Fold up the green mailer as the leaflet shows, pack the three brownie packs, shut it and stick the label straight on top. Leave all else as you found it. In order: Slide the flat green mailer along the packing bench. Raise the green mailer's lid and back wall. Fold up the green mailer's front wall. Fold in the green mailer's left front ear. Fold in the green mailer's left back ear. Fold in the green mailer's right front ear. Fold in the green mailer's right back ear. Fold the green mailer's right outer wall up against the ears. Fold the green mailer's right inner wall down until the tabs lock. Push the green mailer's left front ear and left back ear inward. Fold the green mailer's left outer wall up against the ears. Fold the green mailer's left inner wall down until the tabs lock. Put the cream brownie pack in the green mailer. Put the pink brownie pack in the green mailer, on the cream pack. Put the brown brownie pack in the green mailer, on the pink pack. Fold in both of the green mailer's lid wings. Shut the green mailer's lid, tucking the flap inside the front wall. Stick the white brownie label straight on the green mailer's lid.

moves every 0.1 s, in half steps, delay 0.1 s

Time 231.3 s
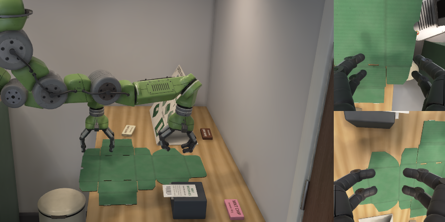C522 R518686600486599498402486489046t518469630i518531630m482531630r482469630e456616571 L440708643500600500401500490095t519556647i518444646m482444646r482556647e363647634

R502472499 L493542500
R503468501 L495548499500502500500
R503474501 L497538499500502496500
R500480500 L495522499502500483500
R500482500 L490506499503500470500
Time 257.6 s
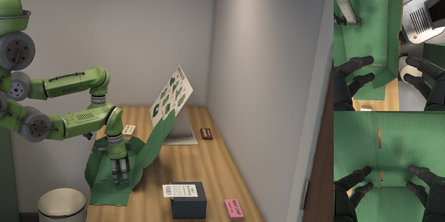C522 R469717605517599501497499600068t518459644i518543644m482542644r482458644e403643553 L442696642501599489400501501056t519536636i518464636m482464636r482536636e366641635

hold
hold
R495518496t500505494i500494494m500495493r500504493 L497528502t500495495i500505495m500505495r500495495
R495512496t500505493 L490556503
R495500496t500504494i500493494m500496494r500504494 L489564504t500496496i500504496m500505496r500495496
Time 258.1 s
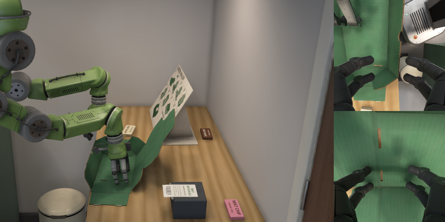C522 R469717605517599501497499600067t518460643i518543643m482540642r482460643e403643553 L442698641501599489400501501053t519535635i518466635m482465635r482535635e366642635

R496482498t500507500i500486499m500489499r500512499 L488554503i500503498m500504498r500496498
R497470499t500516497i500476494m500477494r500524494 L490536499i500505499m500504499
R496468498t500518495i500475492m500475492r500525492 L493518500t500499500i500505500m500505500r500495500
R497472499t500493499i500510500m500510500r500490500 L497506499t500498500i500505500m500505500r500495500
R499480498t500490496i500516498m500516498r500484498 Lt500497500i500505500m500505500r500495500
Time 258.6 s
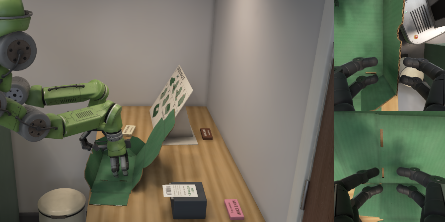C522 R469713604517598501497500600022t518478635i518517633m482517633r482483633e401642552 L440710642500599489400500501041t519531631i518473630m482473630r482528630e364646635

R500486500t500487501i500519503m500519503r500481503 Lt500494500i500505500m500505500r500495500
R500488500 Li500505500m500505500r500495500
R500490500 L497500499t500496500i500505500m500505500r500495500
R497492499 Lt500496500i500505500m500505500r500495500
R497496499 Lt500496499i500505500m500505500r500495500
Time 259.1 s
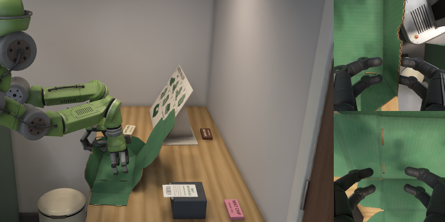C522 R469709604517598501497500600056t518464636i518536636m482536635r482464636e401641552 L440711642500599489400500501027t519524631i518481630m482480630r482520630e363646635

Lt500496499i500505500m500505500r500495500
Lt500496500i500505500m500505500r500495500
Lt500496500i500505500m500505500r500495500
Lt500495500i500505500m500505500r500495500
Lt500495500i500505500m500505500r500495500
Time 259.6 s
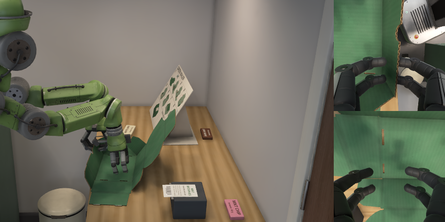C522 R469709604517598500497500600056t518464636i518536636m482536636r482464636e401641552 L439711642500599489400501501013t519518631i518488630m482488630r482513631e363646635

Lt500495500i500505500m500505500r500495500
Lt500496500i500505500m500501500r500499500
Lt500498499i500504498m500505497r500495497
Lt500492494i500512491m500515490r500485490
Lt500486490i500520484m500522483r500477483
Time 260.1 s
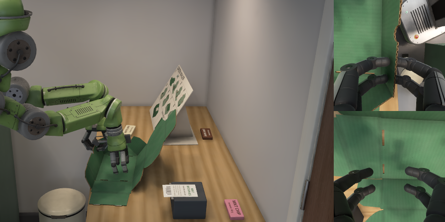C522 R469709604517598500497500600056t518464636i518536636m482536636r482464636e401641552 L440711642501599489400501501003t519512631i518493631m482491631r482510631e363646635

L497500499501500502500t500485489i500522482m500524481r500475481
Lt500487492m500523483
Lt500489493i500523483
Lm500522482
R499498505 L496502505 B500500498
R498498513500498500500 L492502510500498500500 B499499495
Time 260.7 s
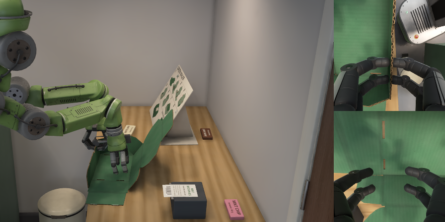C522 R469709604517598501497500600056t518464636i518536636m482536636r482464636e401641552 L440710642500599490400501501000t519508628i518494629m482493630r482508629e364646635

R498500520500496500500 L490504515500496500500 B498499491
R497500525500494500500 L487504522501494502500 B497499487
R495498531500494500500 L485504525501492502500 B497498483
R494498536502492499500 L483504529501492502500 B496498481
R494500539502492499500 L483504532501492502500 B496498479
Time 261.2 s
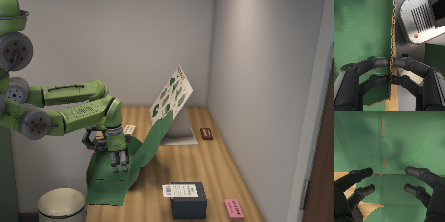C522 R469709605517598500497500600056t518464636i518536636m482536636r482464636e402640552 L440710643501599490400501501000t519509628i518494629m482493630r482508629e364646634

R496500541500492500500 L482504534501492502500 B495498478
R496498544500490500500 L480504535500490500500 B495497478
R496498542500490500500 L482504533500490500500 B496497479
R494498539500492500500 L482504530501492502500 B496498480
R497498535503494500500 L486504528501494502500 B496498482
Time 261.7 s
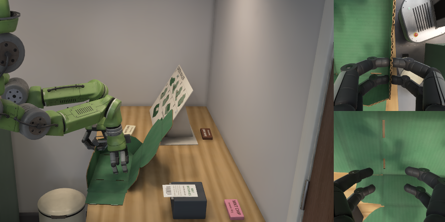C522 R468709604518598500496501600056t518464636i518536636m482536636r482464636e402640551 L440710642501599489400501501000t519508628i518494629m482493630r482508629e364646632

R498498530503494500500 L487504525500494503500 B497498484
R498498522500494500500 L487504518501494502500 B498498487
R498500517 L492504512 B498499491
L494504505500498500500t500490494i500523481m500522481r500476483
hold
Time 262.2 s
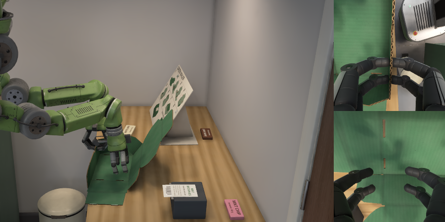C522 R469709604517599500497500600056t518464636i518536636m482536636r482464636e402640551 L440710642500599490400501501000t519508628i518494629m482494630r482508629e365646630

hold
R500498500
hold
hold
hold
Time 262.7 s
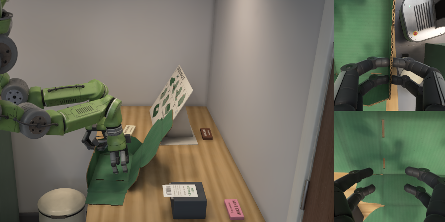C522 R469709604517598500497500600056t518464636i518536636m482536636r482464636e402640551 L440710642501599489400501501000t519508628i518494629m482494630r482508629e364646630

R487502488503520503500 L502498499500498500500
R475504474506538508500 L504498499500494500500
R474504467508546512500 L504500499500492500500
R480504464508546512500 L503500497500492500500
R489502459509546514500 L503500497500494500500
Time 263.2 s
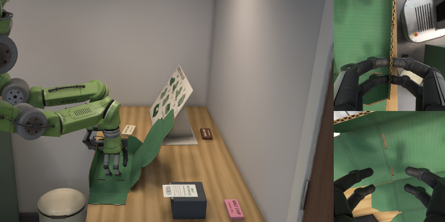C522 R464710599511599501523497597056t518464636i518536636m482536636r482464636e400639548 L440710642501599489400501497000t519509628i518494629m482494630r482508629e365646630

R499500456510546515500 L504500499500494500500
R506500451510546515500 L504500499500492500500
R509500448510546515500 L504500499500492500500
R507500447510546512500 L504500499500494500500
R504500449508546509500 L504500499500494500500
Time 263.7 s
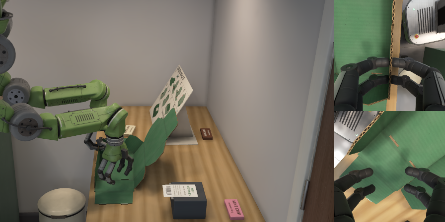C522 R465710587500600508562494578056t518464636i518536636m482536636r482464636e399637543 L442710642502599489400501491000t519509628i518494629m482494630r482508629e366646631

R501500449506548508500 L504500499502494499500
R497502450505550509500 L504500499502492499500
R490504461505548509500 L506500498500492500500
R484506475504546507500 L506500498500492500500t499490495m500523480
R477508485502546509500 L506500498500492500500
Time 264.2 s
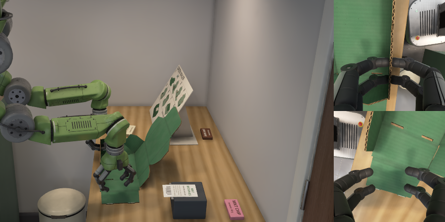C522 R464711576497599515590496543056t518464636i518536636m482536636r482464636e396636539 L444710642502599490401501485000t519509628i518494629m482494630r482508630e367646631

R474510494502544509500e478512490 L504500499500492500500e503498500
R483506499502528506500e485514494 Le503498500
hold
hold
R499500498 L500500500
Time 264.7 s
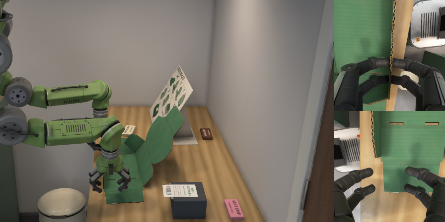C522 R460712574496598517598500519056t518464636i518536636m482536636r482464636e392637537 L444710642503599490402501481000t518509629i518494629m482494630r482508630e368645631

R495502504
R486508533500502500500
R482514560
R507510552500502500500
R540504532
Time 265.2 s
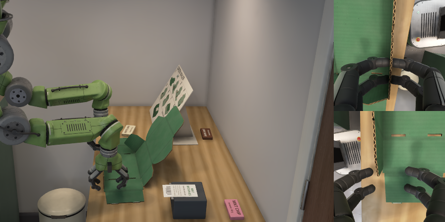C522 R458715582496599517598501519056t518464636i518536636m482536636r482464636e392638538 L445710642503599490402501481000t518509629i518494629m482494630r482508630e368645631

R553500523
R550498528
R536496540 Li500523480r500477484
R520496551500500497500
R502498558t501501500
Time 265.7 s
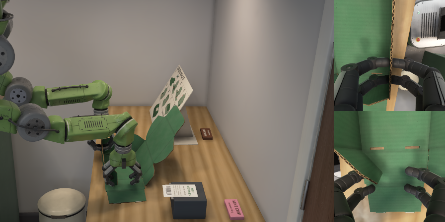C522 R470715591496598517598501518057t518463636i518536636m482536636r482464636e405638544 L445710642503599490402501481000t518508629i518494629m482494630r482508630e368645631

R491498560
R484498561
R481498555
R487498537
R494500505
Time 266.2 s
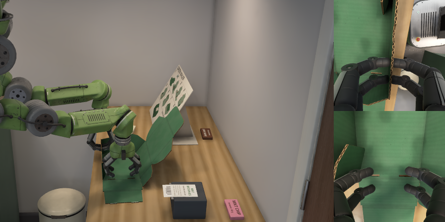C522 R468715606496598517598500519055t519465636i518536636m482536636r482464636e409637551 L444710642503599490402501481000t518509629i518495629m482494630r482508630e367645631

R507500455
R520500412t499499501
R527500393502502490500
R533500396504504481500
R551498420506506466500t500500499
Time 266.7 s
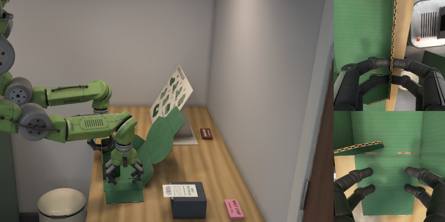C522 R472715589501598518598496517056t518464637i518536636m482536636r482464636e405638545 L445710642503599490402501481000t518509629i518495629m482494630r482508630e368645631

R572496452505508456500
R592496488507508455500
R597496515506508458500
R566496541504504471500
R520496554
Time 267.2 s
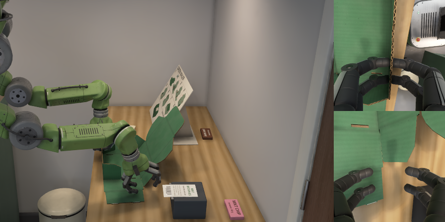C522 R494714583535591523592463510056t518464636i518536636m482536636r482464636e401643540 L445710642503599490402501481000t518509629i518495629m482494630r482508630e368645631

R473498536498500504500 L497500500
R444500508497498518500
R431502493496494527500
R431502493496494532500
R434502506492492543500
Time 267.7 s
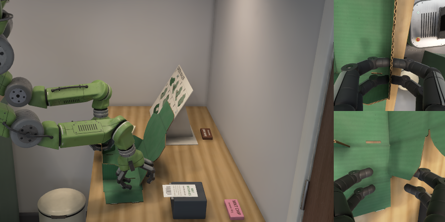C522 R484714588524595521595473513058t518464636i518538636m482536636r482464636e401642542 L445710642503599490402501481000t518509629i518495629m482494630r482508630e368645631

R442500521492490549500
R454498539493492535500i500497499
R466498555
R473498567
R481498558501500502500i500498500
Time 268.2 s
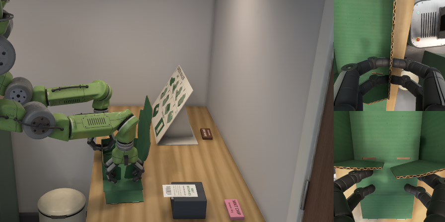C522 R471715597497599516598500518056t518464636i518536635m482536636r482464636e407637547 L445710642503599490402501481000t518509629i518495629m482494630r482508630e368645631

R499498496
R513496429t500500501i500499501
R519494389i500500501
R519490387500496500500i500501500
R518490401497478497500
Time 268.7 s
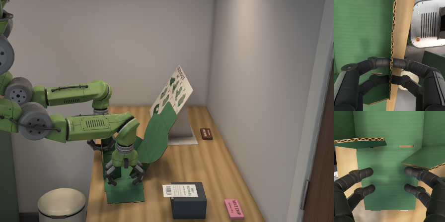C522 R472714589496598517598500518055t518464636i518535636m482536636r482464636e406637545 L445710642503599489402501481000t518509629i518495629m482494630r482509630e368645631

R515494416495456494500i500501500 Lt501491495m500523479
R515498425494430492500
R513502426492410491500
R513506432491404489500
R509508437491406489500
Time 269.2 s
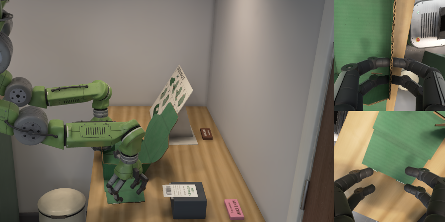C522 R477714564494599511573496568056t518464637i518536636m482536636r482464636e406638539 L445710642503599490402501481000t519509629i518495629m482494630r482509630e368645631

R509506440492408491500
R509506440492410491500
R509506440494410490500
R507506444492416491500
R503504463495446494500
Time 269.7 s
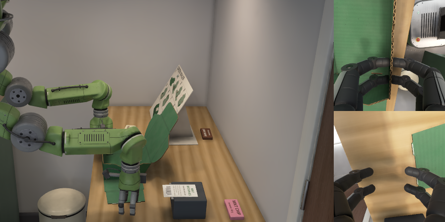C522 R480716548498600502498498600056t518464637i518536636m482536636r482464636e405643537 L445710642503599490402501481000t519509629i518495629m482494630r482509630e368645631

R500500487497480497500
Re500508500 Le503498500
hold
hold
L498488504494500500500
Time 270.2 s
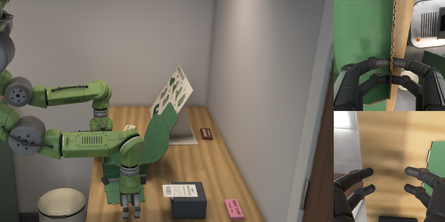C522 R480716545500600500482500598056t518464637i518536636m482536636r482464636e404645536 L445710642503599490402501481000t519509629i518495629m482494630r482509630e368645631

R498500501 L496478508487500498500
L496472511483500496500
R497498503 L495472512482500497500
L496472514483500499500
L498472513483500499500
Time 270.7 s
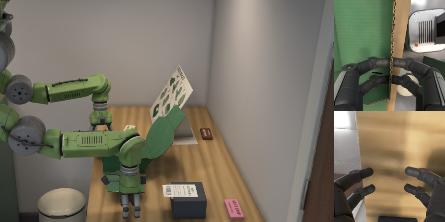C522 R480716545500600500482500598056t518464637i518536636m482536636r482464636e404645536 L444704644505597478402501481000t519509629i518495630m482494630r482509630e368643632

R497500500 L496472511485500497500
R497500505 L495474510485500497500
R492500528 L497484505489500499500
R489498552 Li500523478
R487498558 L500500500500500500500
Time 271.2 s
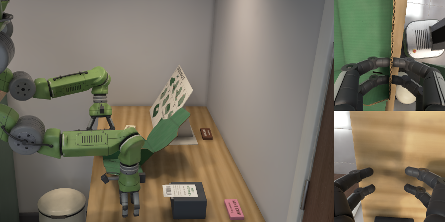C522 R479716549500600500482500598056t518464637i518536636m482536636r482464636e403645537 L444699646507594467402500481000t519509629i518495630m482494629r482509630e369640635

R488498554 L499504498503500500500
R493500535 L499512493506500500500
R496498517 L501518489511500501500
R496498508 L500522487515500503500
R496498508m500500501 L501524486515500503500
